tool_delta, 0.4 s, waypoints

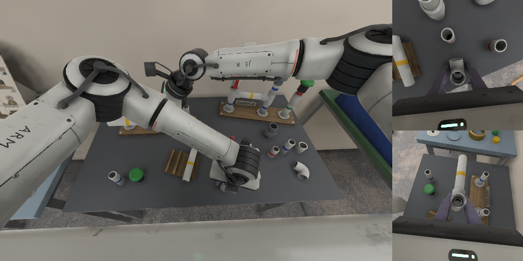R -157 395 318, -60 80 -3, -4 1 100, 33. L 109 550 152, 3 99 10, 96 0 -26, 49. Base. Head -2 54. Camera 572, 0 81 58, 100 0 0

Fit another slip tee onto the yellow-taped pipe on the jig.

R499501500500500500490 L500500500500500500474 B500500500
